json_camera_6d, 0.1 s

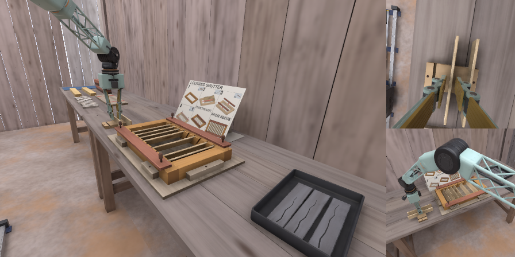R -466 -79 1168, -3 94 34, 79 -19 58, 24. Camera 388, 3 -94 -34
{"arm": {"position": [-0.466, -0.079, 1.168], "rotation": [-0.609, -0.282, 0.741, 0.792, -0.186, 0.581], "gripper": 0.024}}

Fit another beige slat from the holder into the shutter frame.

{"arm": {"position": [-0.466, -0.080, 1.168], "rotation": [-0.609, -0.282, 0.741, 0.792, -0.186, 0.581], "gripper": 0.000}}
